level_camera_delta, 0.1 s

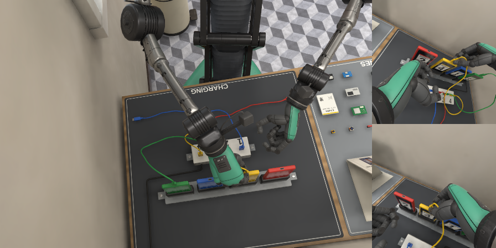R 77 835 169, 40 91 9, 18 2 -98, 0, tips 16 38 124, 16 54 125, 7 45 63, -10 43 56, -22 41 51. L 128 864 271, -88 43 -18, -37 -39 84, 13, tips 17 -27 107, 17 -67 108, 7 -43 74, -10 -40 66, -21 -39 60. Base. Camera 1021, -9 93 35, 100 10 0

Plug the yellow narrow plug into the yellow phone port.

R500512501501500501500t502526489i505476488m500500500r500500500l500500500 L500501498500500500501t501501500i500500500m500500500r500500500l500499499 B500500500
